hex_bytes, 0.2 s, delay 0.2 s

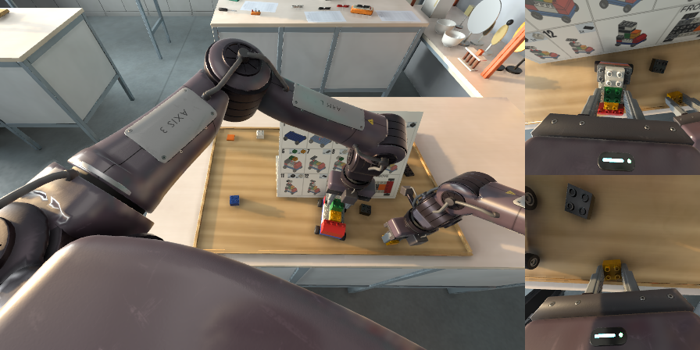R 399 648 202, 0 100 0, 99 0 13, 31. L 228 570 285, 0 100 0, 97 0 -24, 42. Base. Head 24 56. Camera 683, 0 83 56, 100 0 0

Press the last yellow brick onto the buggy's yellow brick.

87A6E069880580F8A4D3284864B7618028056C49F2800800800800800
